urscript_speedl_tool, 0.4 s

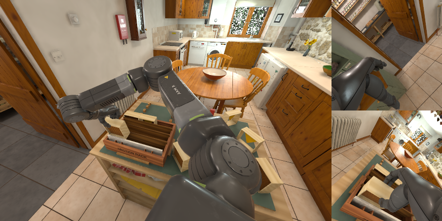R -267 408 435, 5 99 15, 30 -16 94, 41, tips 15 19 124, 24 75 125, 6 75 125, -10 42 56, -21 40 55. L -623 93 -195, 1 100 0, 84 0 -54, 96, tips 15 12 123, 21 -106 124, 4 -106 125, -13 -107 122, -28 -104 102. Base. Head -57 38. Camera 623, 0 62 79, 100 0 0

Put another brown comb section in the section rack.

speedl(in_tool([-0.001, -0.002, 0.009, 0.00, -0.01, 0.00]), a=5) # right
rq_move(185) # right
set_thumb([0.000, 0.000, 0.000]) # right
set_index([0.000, 0.000, 0.000]) # right
set_middle([0.000, 0.000, 0.000]) # right
set_ring([0.000, 0.000, 0.000]) # right
set_little([0.000, 0.000, 0.000]) # right
speedl(in_tool([0.000, 0.000, 0.000, 0.00, 0.00, 0.00]), a=5) # left
rq_move(0) # left
set_thumb([0.000, 0.000, 0.000]) # left
set_index([0.000, 0.000, 0.000]) # left
set_middle([0.000, 0.000, 0.000]) # left
set_ring([0.000, 0.000, 0.000]) # left
set_little([0.000, 0.000, 0.000]) # left
set_base([0.000, 0.000, 0.000])
set_head([0.00, 0.00])
